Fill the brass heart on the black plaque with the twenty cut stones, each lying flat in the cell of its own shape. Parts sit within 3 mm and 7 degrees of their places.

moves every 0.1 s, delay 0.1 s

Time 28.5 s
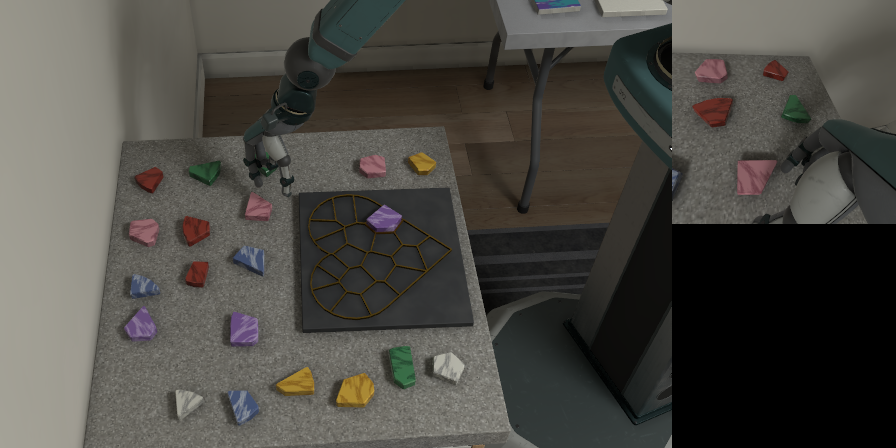C550 R471753482511590457430538561035t515512625i515581625m506543574e546630485

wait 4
R500506500
R500511501
R500513501
R499511499
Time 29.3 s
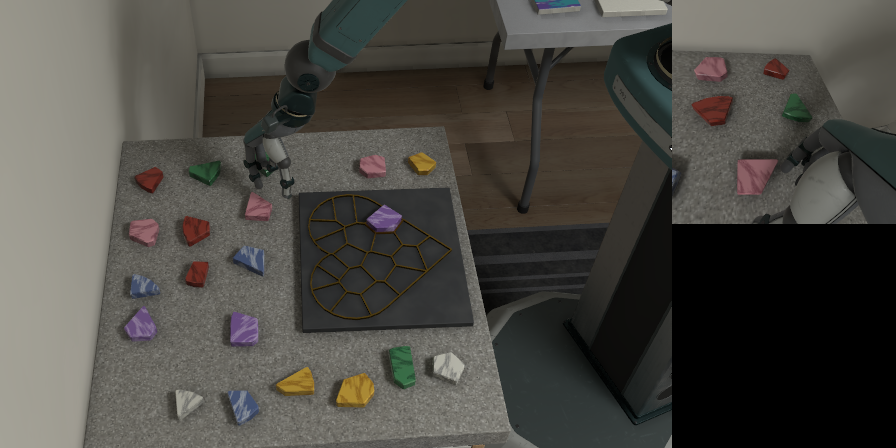C550 R471755482511590457430538561035t515512625i515581625m506543574e546632485

R492506494500498500500
R483503488501495499500
R481502485501493499500
R484501484502492499500
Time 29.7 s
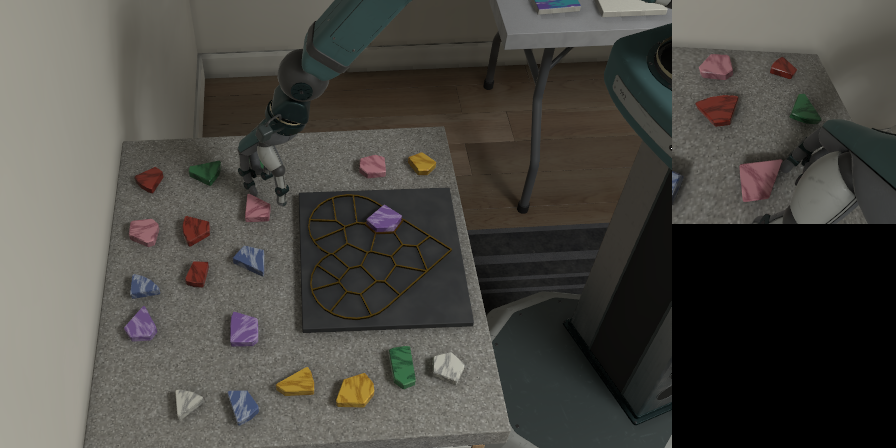C550 R468758480513590458429538559035t515512625i515581625m506543574e544636484

R488500481503489499500
R490500477503485498500
R494501477504482498500
R499501479505480498500
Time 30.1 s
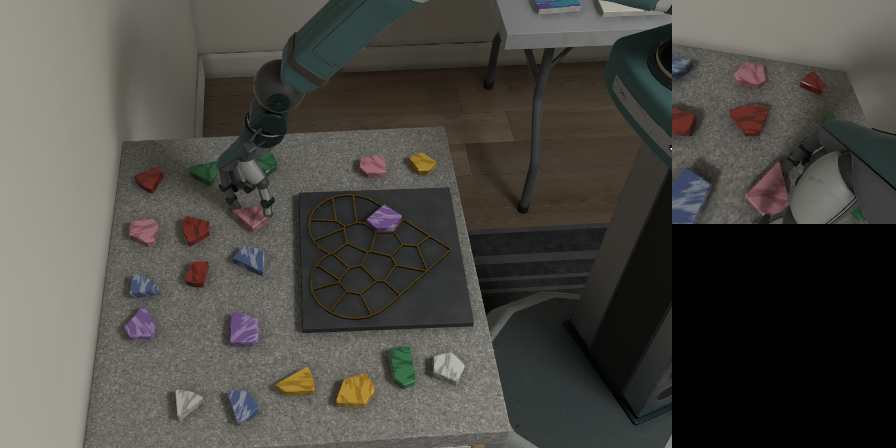C550 R463758472521591464421538548035t515512625i515581625m506543574e542641480

R504501481506478498500
R506500483506477498500
R504499489504484498500
R502496496
